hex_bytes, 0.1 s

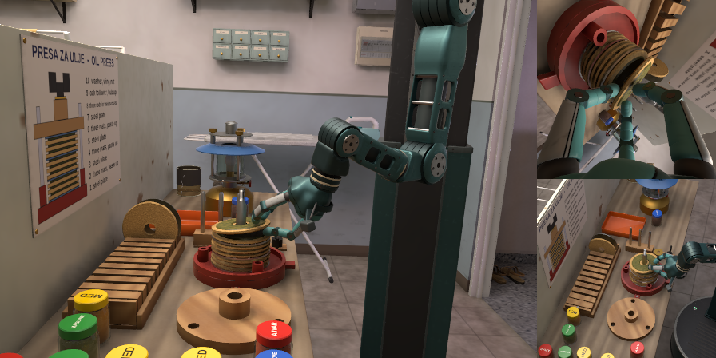R 1 278 936, -75 56 34, -51 -83 23, 23, tips 0 -21 152, 17 10 152, -16 9 152. Base. Camera 374, 1 20 98, 100 -4 0

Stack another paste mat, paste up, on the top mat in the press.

7FC82679682F817885E4F8008317E67C17E77E783F7E77E7800800800
